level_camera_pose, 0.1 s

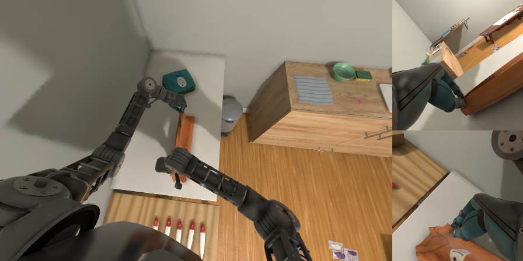R -120 722 76, 21 98 -2, -97 21 10, 0, tips 14 39 125, 22 51 126, 4 51 125, -13 47 121. L -82 722 394, 20 98 -3, -97 20 10, 0, tips 15 -38 125, 20 -53 126, 3 -46 125, -12 -47 122. Base. Camera 834, 0 93 36, 100 0 0
R470680269521598498403521510000t500500500i500500500m500500500r500500500 L479681348520598497403520510000t500500500i500500500m500500500r500500500 B500500500

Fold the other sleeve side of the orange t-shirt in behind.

R473678269524597497403524510000t505536482i496478489m501490494r500501500 L483678348524597496403524510000t504467483i499521491m502507495r500499500
